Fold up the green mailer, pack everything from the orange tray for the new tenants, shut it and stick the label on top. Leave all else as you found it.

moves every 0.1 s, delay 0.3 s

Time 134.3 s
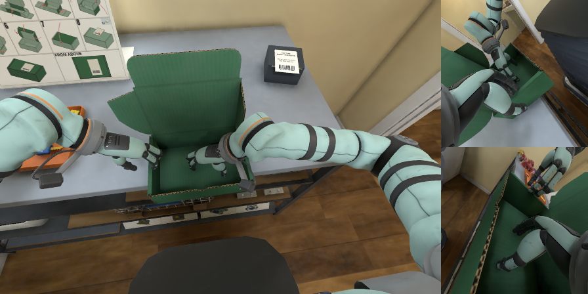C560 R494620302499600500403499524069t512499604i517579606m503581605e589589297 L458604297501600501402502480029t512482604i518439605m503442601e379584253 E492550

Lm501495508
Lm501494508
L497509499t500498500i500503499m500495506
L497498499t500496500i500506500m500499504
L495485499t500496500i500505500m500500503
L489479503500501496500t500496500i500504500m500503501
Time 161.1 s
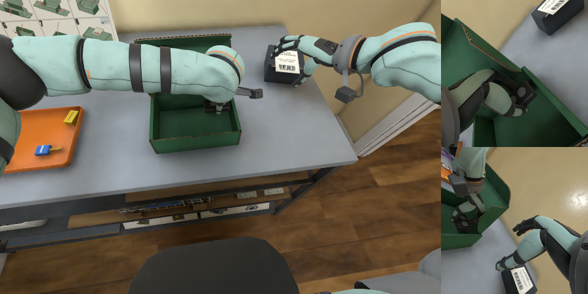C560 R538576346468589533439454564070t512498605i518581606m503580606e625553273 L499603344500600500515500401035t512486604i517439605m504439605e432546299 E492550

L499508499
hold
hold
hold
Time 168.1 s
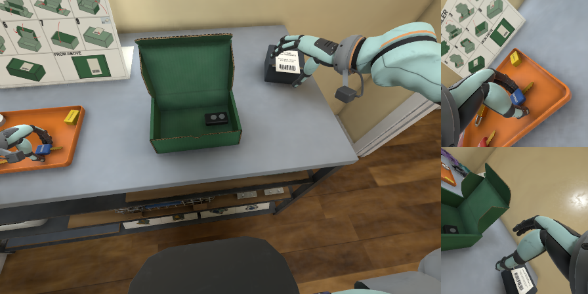C560 R539576346468589533439454564070t512498605i518581606m503580606e626553273 L383620315500600500515500401040t512488605i517436605m503436605e367536233 E492550

Lt501494500i500505500m500505500
Lt501494500i500505500m500505500
Lt501493500i500505500m500505500
Lt500497500i500505500m500505500
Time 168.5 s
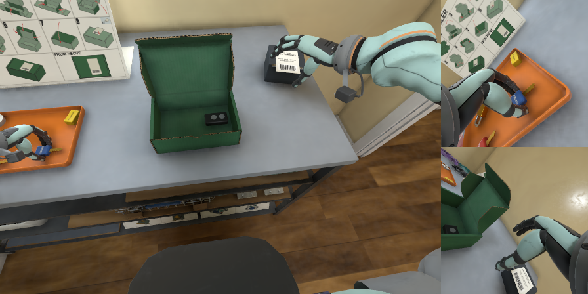C560 R539576346468589533439454564070t512498605i518581606m503580606e626553273 L383620315500600500515500401033t512487605i517442605m503442605e367536233 E492550

Lt501493499i500503499m500501499
Lt501485497i500506498m500503498
Lt502477494i500510496m500504497
Lt502477494i500511496m500505498
L500497500i500513496m500507498
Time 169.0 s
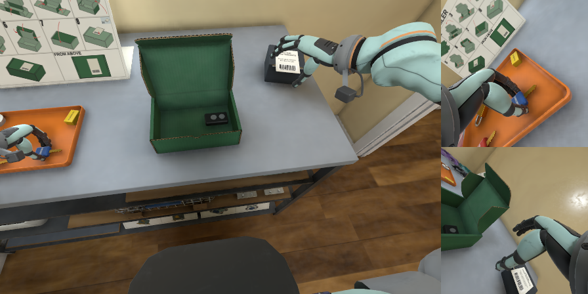C560 R539576346468589533439454564070t512498605i518581606m503580606e626553273 L383619315500600500515500401027t512486605i517447606m503447606e367536233 E492550

L501485500
L506471500m501508497
L524469500
L542475501
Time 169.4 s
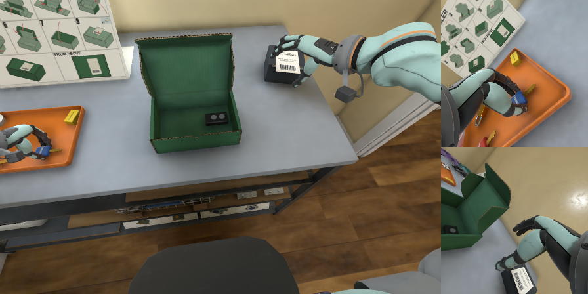C560 R539576346468589533439454564070t512498605i518581606m503580606e626553273 L383619315500600500515500401025t513483604i518446605m503446605e367535233 E492550

L554481503
L559485504
L560486504e508505538
L560486504
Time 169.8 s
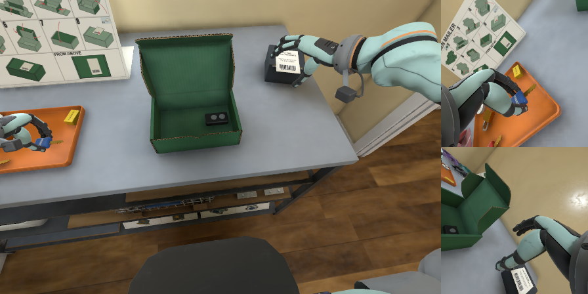C560 R539576346468589533439454564070t512498605i518581606m503580606e626553273 L393608316500600500515501401025t513483605i519446606m504446605e367532232 E492550

L560486503
L560487503
L560488504
L560491505e535501554
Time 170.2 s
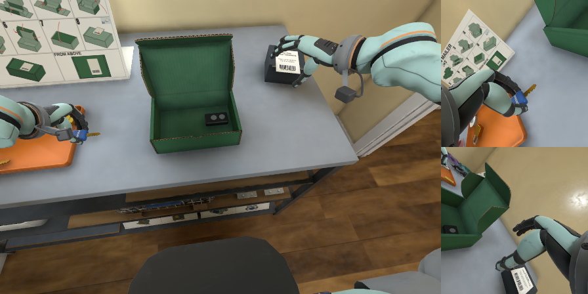C560 R539576346468589533439454564070t512498605i518581606m503580606e626553273 L420602318500600500515500401025t513483605i519446606m504446605e370535247 E492550

L561495507e544500554
L560497510
L552498518
L544499528
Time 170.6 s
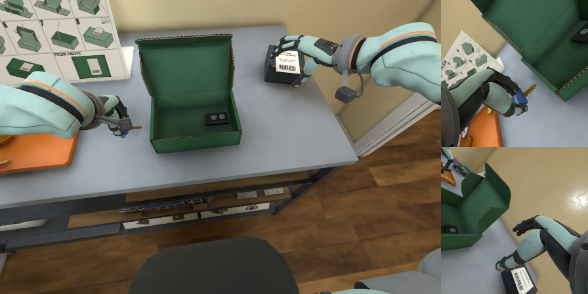C560 R539576346468589533439454564070t512498605i518581606m503580606e626553273 L446598320500600500515500401025t513483605i519446606m504446605e382536270 E492550

L535499537
L527498539
L514498524
L503498507
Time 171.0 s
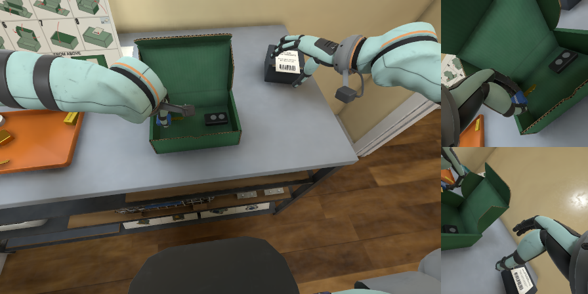C560 R539576346468589533439454564070t512498605i518581606m503580606e625553273 L470598329499600500515500401025t513483605i519446606m504446605e402537288 E492550

L498498500
Lt503479495i498514495
hold
hold
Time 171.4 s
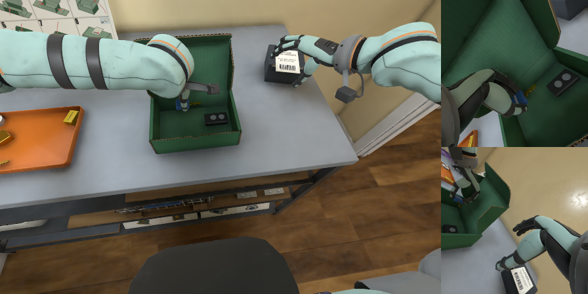C560 R538576346468589533439454564070t512498605i518581606m503580606e625553272 L478597340499600500515500401025t513483605i519446606m504446605e411539293 E492550

L498499500
L497499499
hold
hold
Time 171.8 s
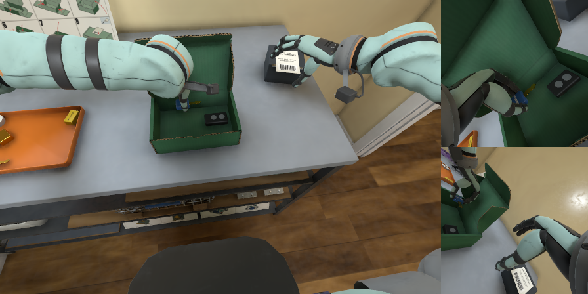C560 R539576346468589533439454564070t512498605i518581606m503580606e626553272 L478597340500600500515500401025t514483605i517446606m504446605e411540293 E492550

hold
L499517502
L498536505
L498540505
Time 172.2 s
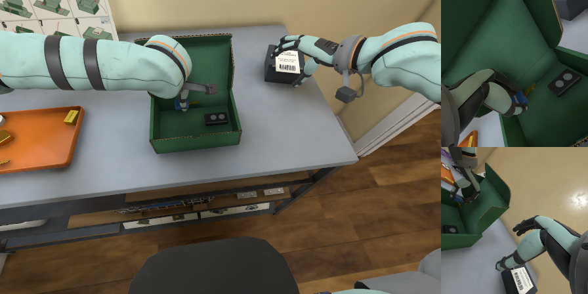C560 R539576346468589533439454564070t512498605i518581606m503580606e626553272 L477597340500600500515500401025t514483605i517446606m504446605e410540293 E492550

L498537503
L500529500t500479495
L500519498
L499509498
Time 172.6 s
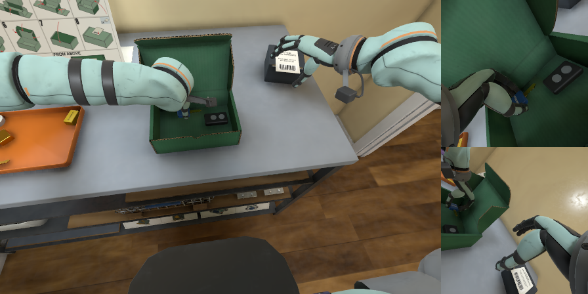C560 R539576346468589533439454564070t512498605i518581606m503580606e625553272 L477610342500600500515500401025t514483605i517446606m504446605e411548293 E492550

hold
hold
hold
Lt500489498i500507498m500504499
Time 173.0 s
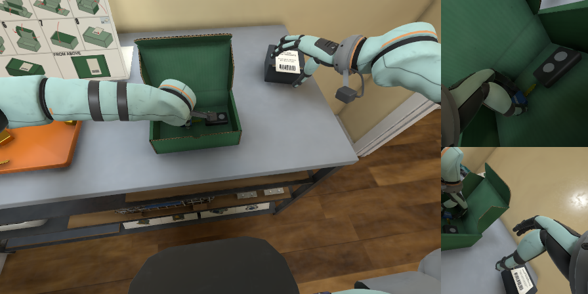C560 R539576346468589533439454564070t512498605i518581606m503580606e626553272 L477620342500600500515500401025t513484605i517447605m504446605e412555293 E492550

Lt500499500i500500501m500501500
Lt500501500i500499500m500499500
Lt500501500i500498500m500498500
Lt500501500i500497500m500497500
Lt500502500i500496500m500497500
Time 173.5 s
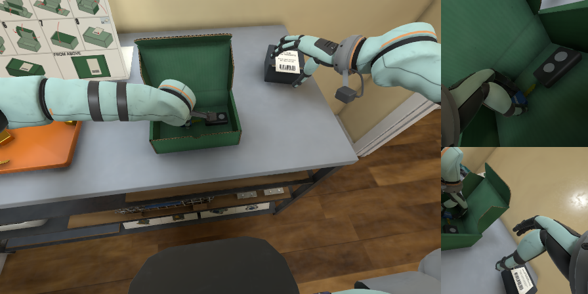C560 R538576346468589533439454564070t512498605i518581606m503580606e625553273 L477620342500600500515500401026t513485605i517447606m504446605e412555294 E492550

Lt500504500i500494500m500496500
hold
Lt500505500i499495500
Li499496500
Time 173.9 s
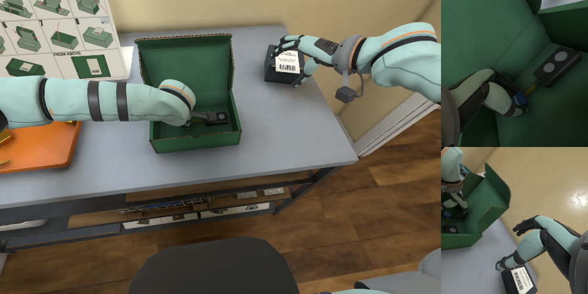C560 R538576346468589533439454564070t512498605i518581606m503580606e625553273 L477620342500600500515500401030t513487605i517445605m504443605e412555294 E492550

L500490499t500504499
L500474498
L499460496t500497500i501498500m500498500e497473500
L499452493t500493500i501499500e496467499
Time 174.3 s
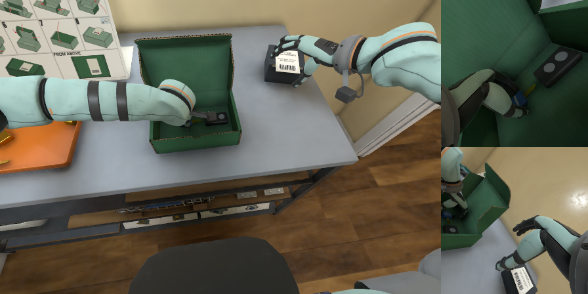C560 R538576346468589533439454564070t512498605i518581606m503580606e626553273 L477620342500600500515500401037t513489605i517440605m504441605e412555293 E492550

L493457482500498500500i501500500e490469495
L481473465499494500500t500495500m499499500
L467487457499491500500t500497500
L456495460499488500500
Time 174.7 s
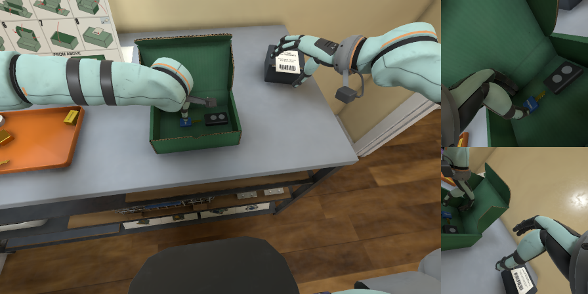C560 R539576346468589533439454564070t512498605i518581606m503580606e626553272 L477605341500600501515501401039t513489604i517437605m504439605e411544293 E492550

L448498471499486500500
L443499482499484500500
L439500490499484501500
L438501495499486501500
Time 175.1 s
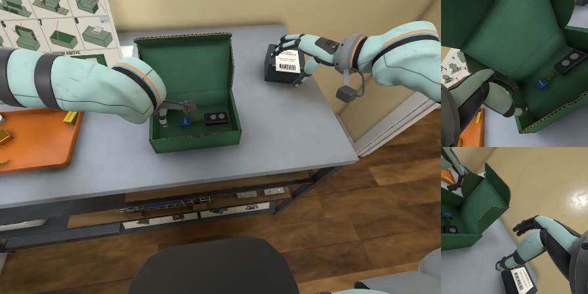C560 R538576346468589533439454564070t512498605i518581606m503580606e626553272 L464597325500600501527501404034t513484604i518437605m503438605e399535286 E492550

L438501499499488501500
L438501501500489501500
L438501502500490501500
L438501502500490500500
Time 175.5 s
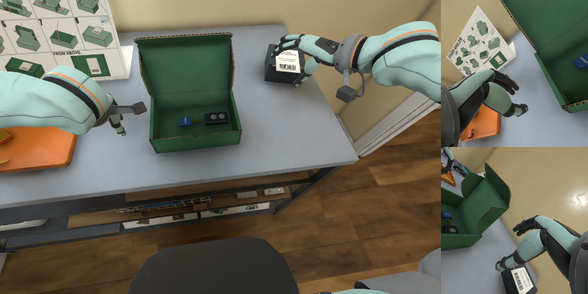C560 R539576346468589533439454564070t512498605i518581606m503580606e626553272 L438597320501600501548500412034t513484604i518438605m503438605e383533270 E492550

L439501502500490500500
L439501502500490501500
L439501503500490501500
L439501503500490501500
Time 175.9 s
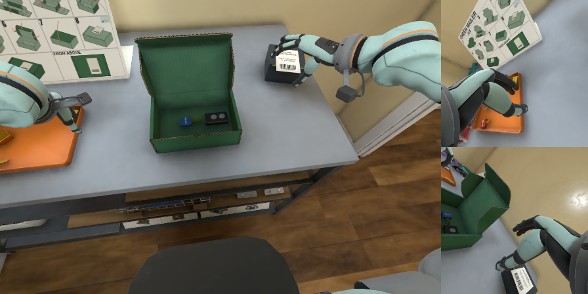C560 R539576346468589533439454564070t512498605i518581606m503580606e626553273 L411599321501600500561500421034t513484604i518438605m503438605e373533253 E492550

L440501503501490501500e497497487
L440501502501490500500
L440500502501491500500
L440501503500491501500
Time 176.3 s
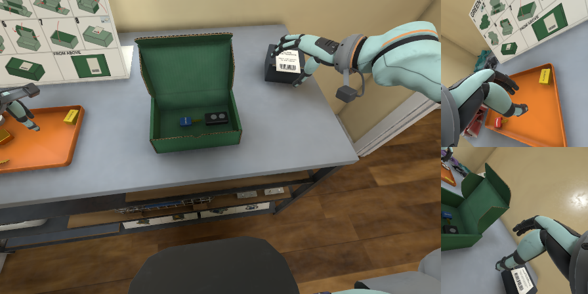C560 R539576346468589533439454564070t512498605i518581606m503580606e626553273 L383600323500600500573499431034t513484604i518438605m503438605e369532242 E492550

L454500502500492501500
L480499501
hold
L501498499
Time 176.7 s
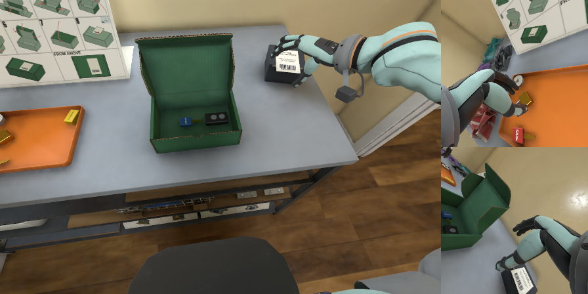C560 R539576346468589533439454564070t512498605i518581606m503580606e626553273 L356601324501600500582499442034t513484604i518438605m503438605e369533239 E492550

L501498499
L499505500500501500500t500506500i500494500m500494500
L496517501500504500500t500509500i500491500m500490500
L495523500500506500500
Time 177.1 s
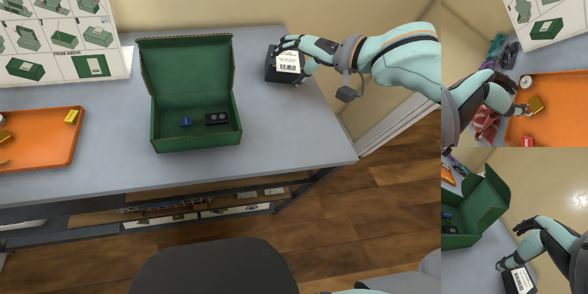C560 R539576346468589533439454564070t512498605i518581606m503580606e626553273 L351601324500600500584500445034t513484604i518438605m503438605e368533240 E492550

L497522500501504500500
L499518499501502500500
L500515499
L501514499
